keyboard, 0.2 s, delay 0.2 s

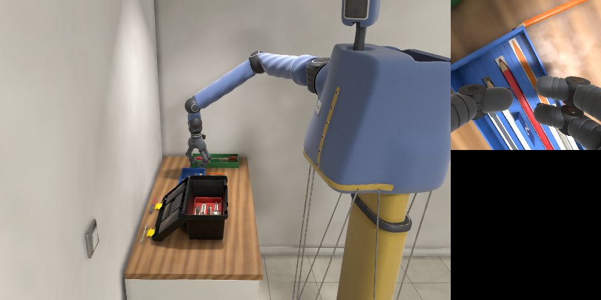R -141 964 2052, 6 99 10, 84 1 -54, 20, tips 0 -24 159, 15 19 160, -15 19 160. Base. Camera 1061, 1 39 92, 100 -1 0

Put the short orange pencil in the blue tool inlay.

> d25 w14 k1 e14 j1 x6 thumb 0 4 1 index 0 -1 0 middle 0 -1 0
